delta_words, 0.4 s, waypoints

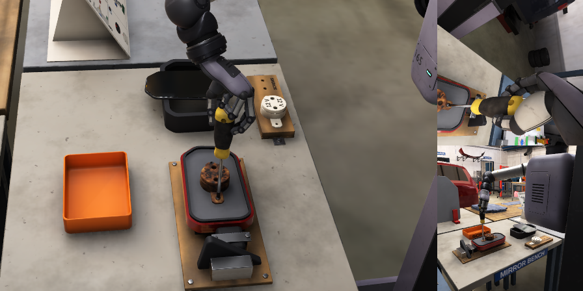R 55 740 881, -13 96 -26, 92 2 -39, 26, tips 11 17 104, 20 55 105, 5 56 104, -8 36 46. Base. Camera 969, 4 67 74, 100 -6 0

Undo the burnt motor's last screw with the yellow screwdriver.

R left 3 down 5 away 1 ccw 64 tipright 1 close 15t505528491i498488496m499488495r500500500 B500500500
